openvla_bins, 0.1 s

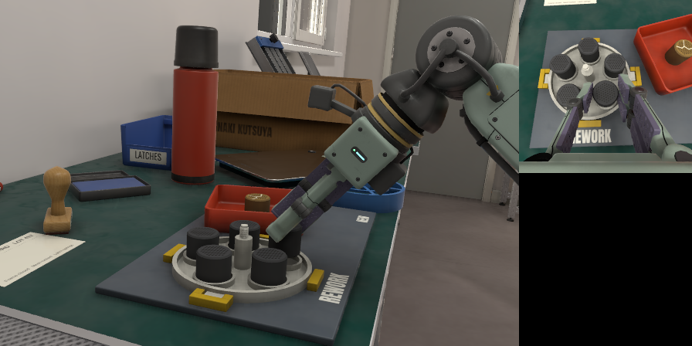R 34 54 575, -65 66 38, 34 -19 92, 36. Camera 247, 6 -97 -23

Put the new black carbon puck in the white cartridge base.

128 131 129 128 128 128 0
